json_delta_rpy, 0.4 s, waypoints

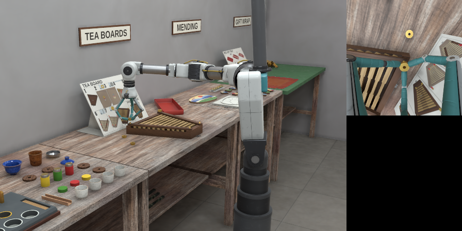R 679 -375 54, 0 0 -100, 92 -39 0, 19, tips 0 -16 166, 14 8 166, -13 8 166. Base. Camera -27 1684 687, 21 -94 -26, -97 -22 1

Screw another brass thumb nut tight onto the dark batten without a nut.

{"arm": {"position": {"x": -0.6, "y": 1.2, "z": -13.7}, "rotation": {"roll": 0.1, "pitch": 0.0, "yaw": 0.0}, "grip": 0.03, "thumb": {"thumb_x": 0.0, "thumb_y": 4.5, "thumb_z": -1.9}, "index": {"index_x": -7.3, "index_y": -3.7, "index_z": -4.1}, "middle": {"middle_x": 7.8, "middle_y": -3.9, "middle_z": -4.0}}}
